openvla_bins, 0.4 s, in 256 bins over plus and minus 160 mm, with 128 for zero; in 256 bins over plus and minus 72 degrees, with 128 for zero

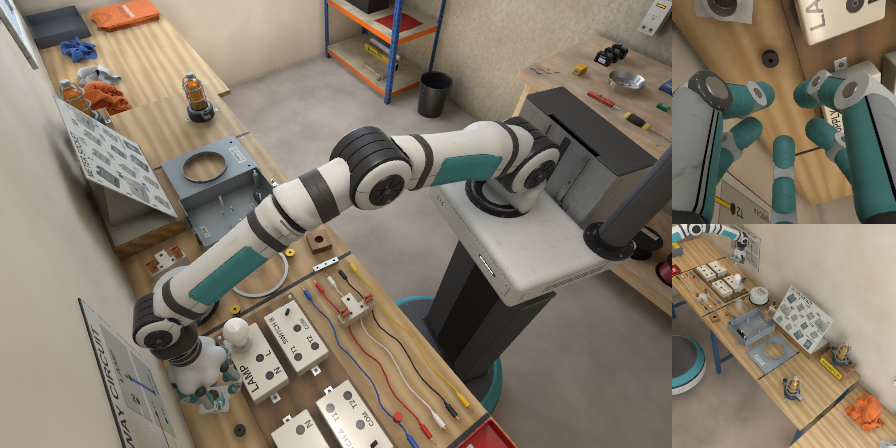R -235 330 792, 18 71 68, 76 34 -55, 34, tips 0 -25 147, 24 -8 146, 15 21 146, -15 20 147, -24 -8 147. Base. Camera 1889, 0 -62 -78

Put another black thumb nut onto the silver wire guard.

130 183 166 128 127 128 55 128 128 128 128 128 128 128 128 128 128 128 128 128 128 128 128 128 128
